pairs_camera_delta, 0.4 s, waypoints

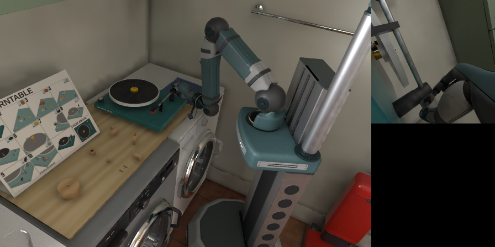R -53 -173 1412, -52 -10 85, -46 -80 -38, 14, tips 15 27 125, 15 67 125, 7 45 62. Base. Camera 1678, 9 -79 -60

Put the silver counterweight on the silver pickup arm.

position x=-1 y=+0 z=-1 rotation rx=+0.0 ry=+0.1 rz=+0.0 grip=+16 thumb thumb_x=+0 thumb_y=-12 thumb_z=-1 index index_x=+0 index_y=+11 index_z=+0 middle middle_x=+0 middle_y=-1 middle_z=+5 | base forward=+0 left=+0 turn_left=+0.0
